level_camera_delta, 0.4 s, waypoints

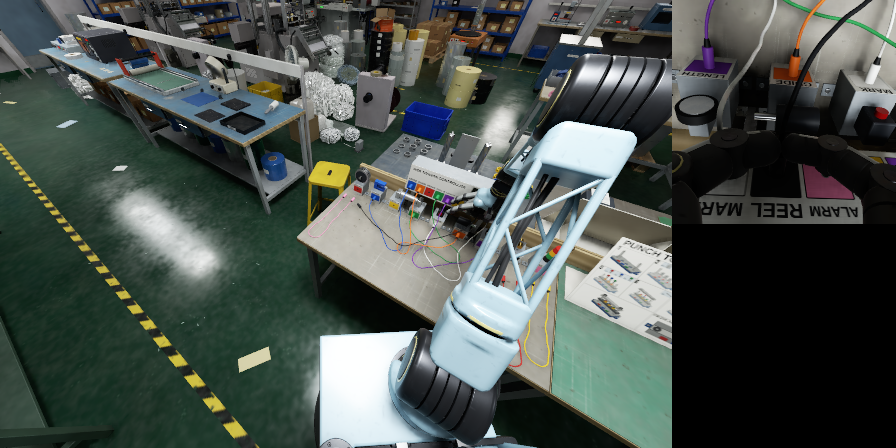R 608 717 658, 8 98 21, -85 -4 52, 0, tips 0 -15 158, 30 107 170, 0 8 160, -30 107 170. Base. Camera 901, 0 76 65, 100 0 0

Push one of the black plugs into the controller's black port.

R499501499502499500516t500493499i500517487m500510501r500518487 B500500500
